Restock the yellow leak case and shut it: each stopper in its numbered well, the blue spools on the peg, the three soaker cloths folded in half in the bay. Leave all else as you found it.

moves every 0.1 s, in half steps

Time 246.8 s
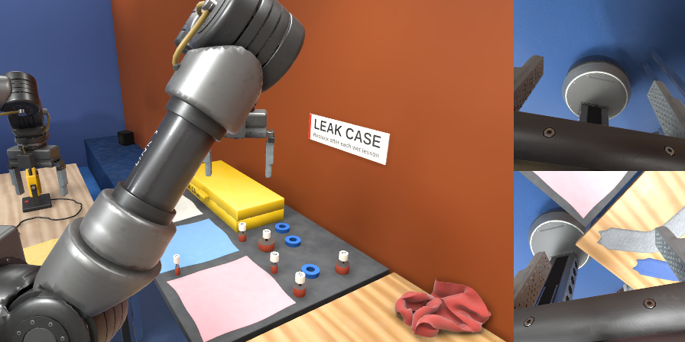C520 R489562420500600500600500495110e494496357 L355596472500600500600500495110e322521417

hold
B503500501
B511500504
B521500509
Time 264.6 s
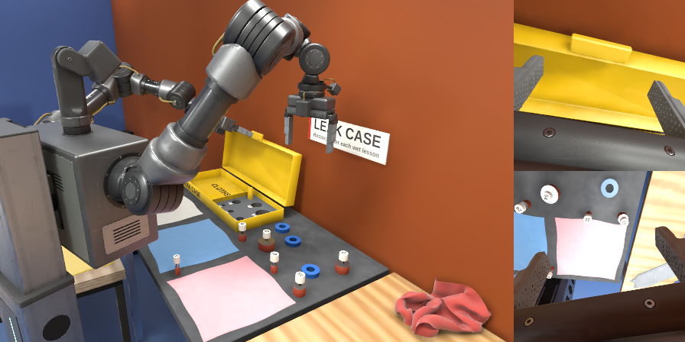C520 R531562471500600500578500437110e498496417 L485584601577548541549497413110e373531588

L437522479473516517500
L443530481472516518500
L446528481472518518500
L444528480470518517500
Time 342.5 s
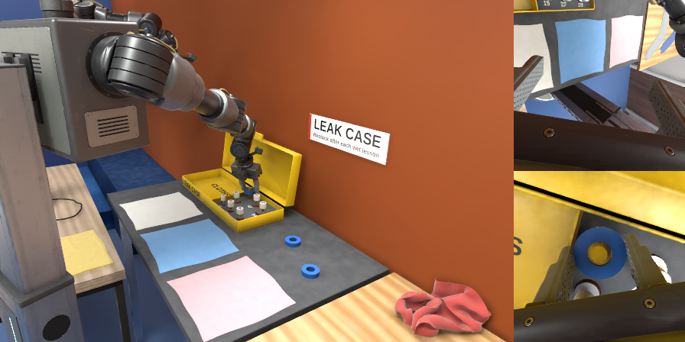C520 R494640584516594530588500452051e476547507 L433542584538576448520438424110e343478598

R500508500
R500504500
hold
hold
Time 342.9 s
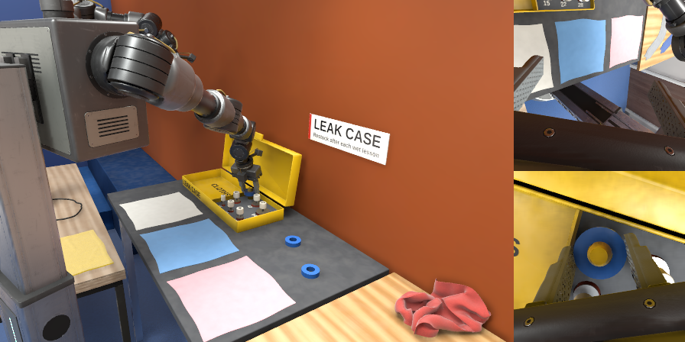C520 R494641584516594530588500452051e474548508 L433542584538576448520438424110e343478598

hold
R501500498500500500515
hold
hold
hold
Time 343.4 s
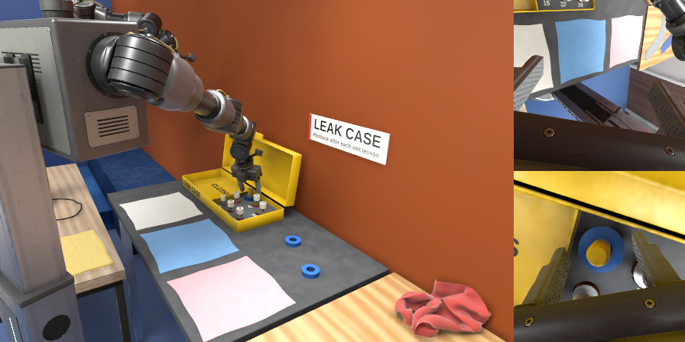C520 R494641583516594530588500452066e475548508 L433542584538576448520438424110e343478598

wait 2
R500484500
R500466497
R506448484e583474475
R509446464e598470459
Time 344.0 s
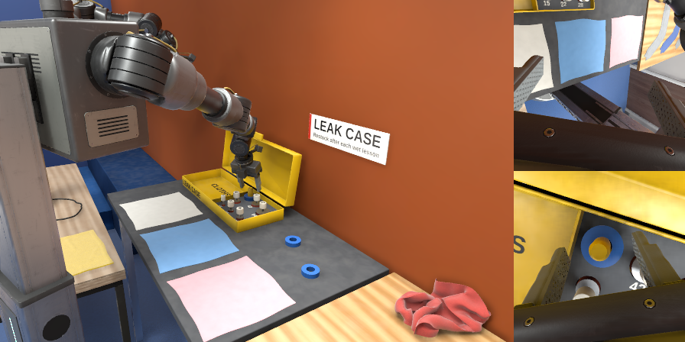C520 R494635583517594530588500452066e483545505 L433542585538576448520438424110e343478598

R516460433500498500500
R520480407
R523494394499496502500
R524496393499496502500
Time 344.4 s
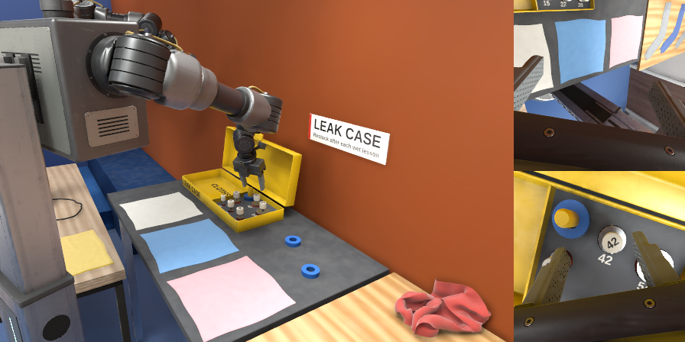C520 R498630567516594531588500453066e504544490 L433542584538576448520438424110e343478598

R529500396
R533502397499498502500e568500411
R542504402499496502500e563496412
R552504406e557494409
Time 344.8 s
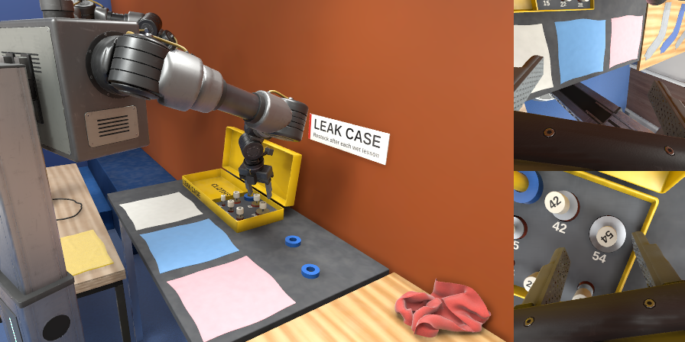C520 R504629547515594531589500455066e518544473 L433542584538576448520438424110e343478598

R558508408500496500500e549498406
R560508412500496500500e542494408
R558508411e538492407
R560506412499498502500e534486409
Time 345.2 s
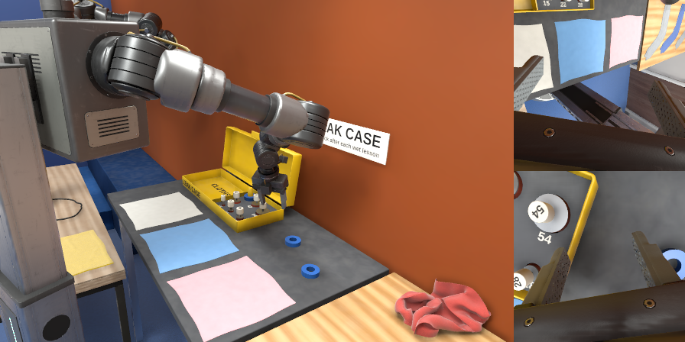C520 R514631532515594531590500457066e527543454 L433542584538576448520438424110e343478598

R560506412500496500500
R557510415
R550530424500498500500
R540552439500498500500
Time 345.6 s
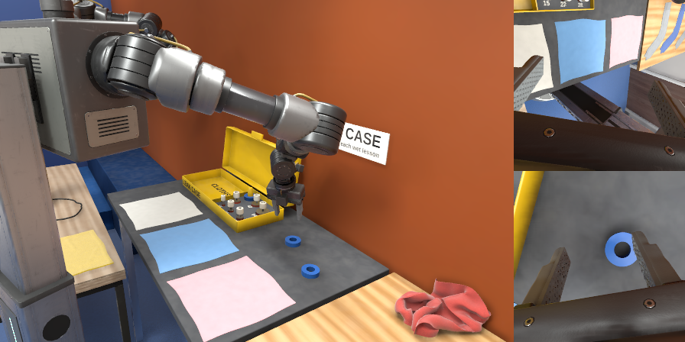C520 R525632515514594531591500459066e532542436 L433542584538576448520438424110e343478598

R524570465
R509572486
R500564500e486530514
R499550502
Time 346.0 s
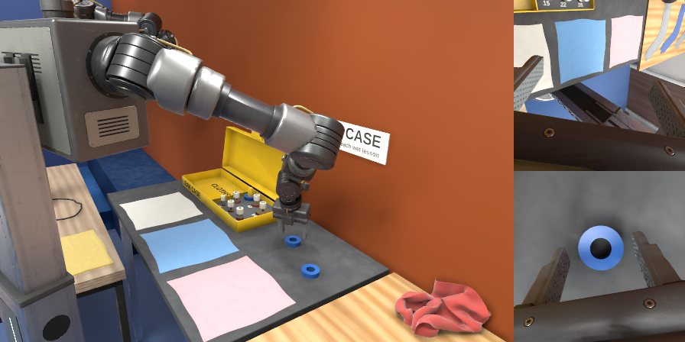C520 R530647508514594531592500460066e529548434 L433542584538576448520438424110e343478598

R499534502
R498522499
hold
hold
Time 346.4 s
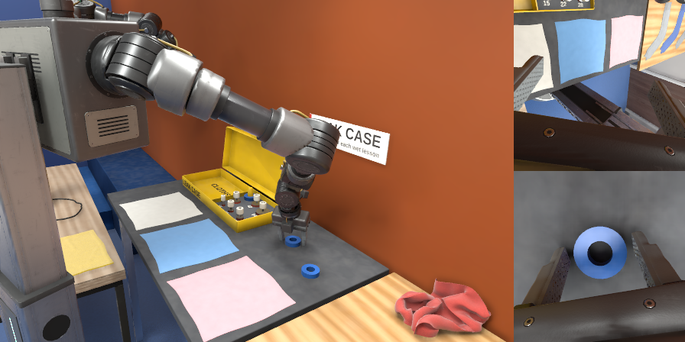C520 R530652509514594531592500460066e528551436 L433542584538576448520438424110e343478598

R500500500
hold
hold
R500500500500500500495
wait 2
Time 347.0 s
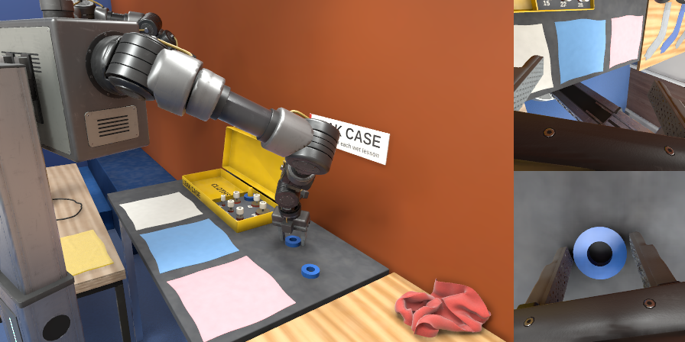C520 R530652509514594531591500460061e528551436 L433542584538576448520438424110e343478598

R500500500500500500495
hold
R500500500500500500495
hold
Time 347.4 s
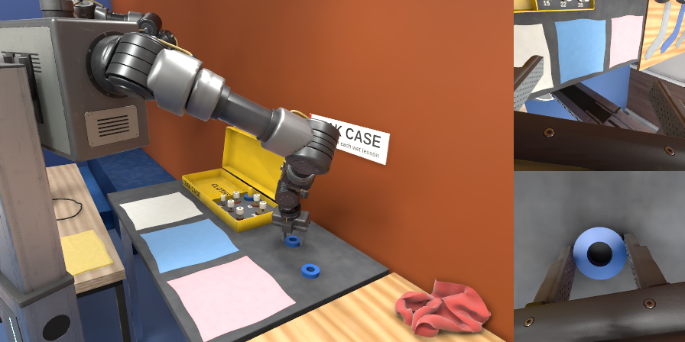C520 R530653509514594531591500460051e528551436 L433542584538576448520438424110e343478598

R498498499500500500495
hold
R500500500500500500495
hold
R500500500
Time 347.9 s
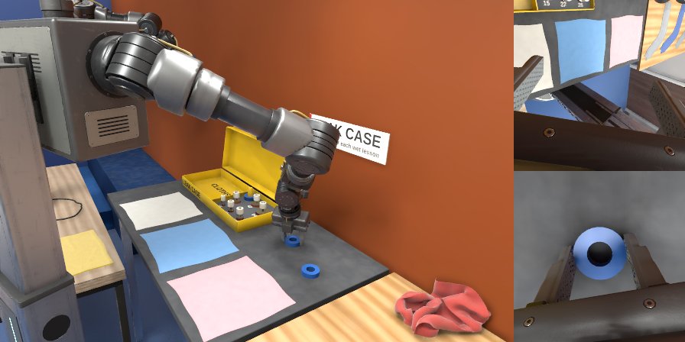C520 R530652509514594531591500460050e528551436 L433542584538576448520438424110e343478598

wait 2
R500484500
R500466500
R500442500
R499426502
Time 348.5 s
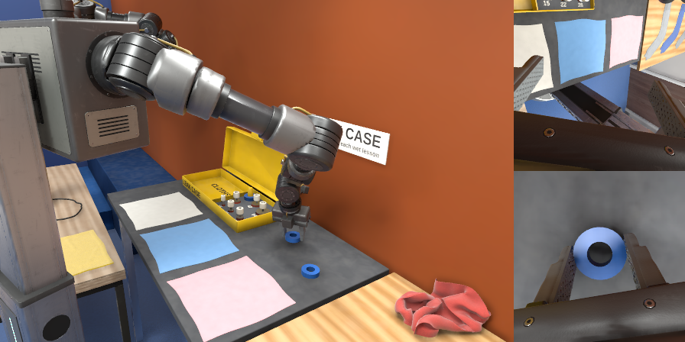C520 R529647509514594532592500460050e530548434 L433542584538576448520438424110e343478598

R495412506
R489410517e518452510
R474434544499502502500e508468543
R457468568e494492573
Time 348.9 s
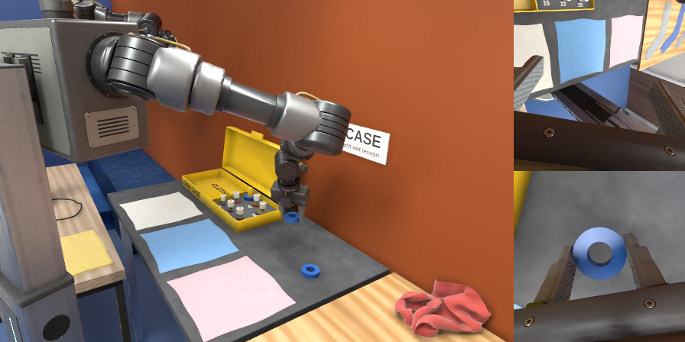C520 R527630512514594532591500459050e533539435 L433542584538576448520438424110e343478598

R444492586499504502500e480512593
R443498591e474514598
R442500589500504500500e469514597
R444498586501504498500
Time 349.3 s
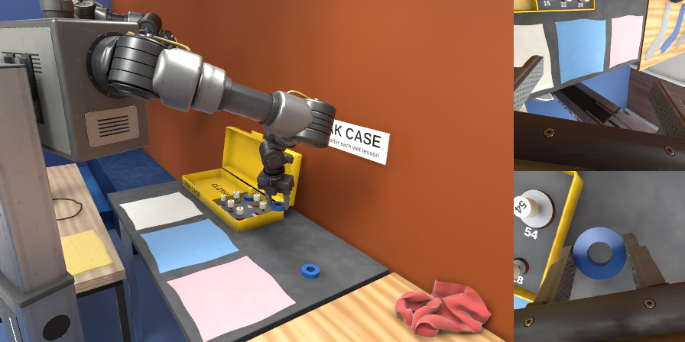C520 R517630529514594531590501457050e528542454 L433542585538576448520438424110e343478598

R444498583
R444498586500502500500
R450500589500504500500
R456500594
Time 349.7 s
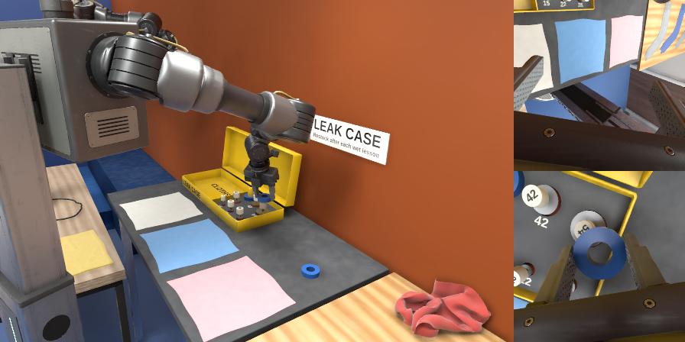C520 R506629546515594531589500455050e519544471 L433542584538576448520438424110e343478598

R462500596501504498500e439496590
R465498598
R468498595500502500500
R470500592500502500500
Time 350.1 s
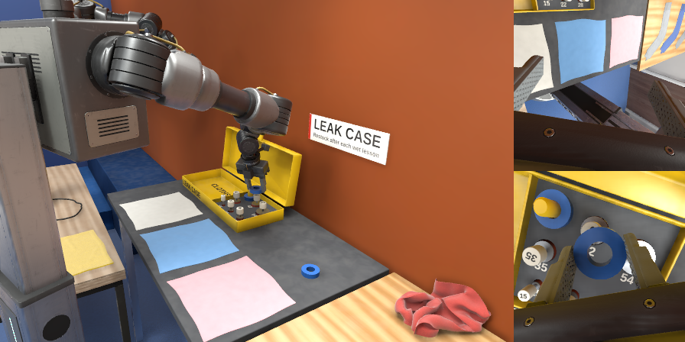C520 R499630565516594530588500453050e506544489 L433542584538576448520438424110e343478598

R474500582
R478504570501502498500
R485510555
R491514539
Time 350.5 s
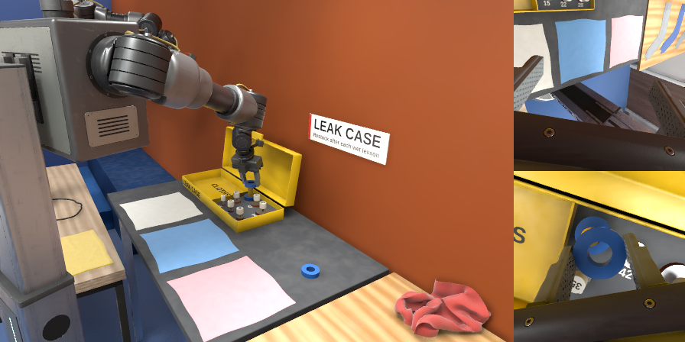C520 R494631580516594530588500452050e490543502 L433542584538576448520438424110e343478598

R497514523
R498512512
R502508504500502500500
hold
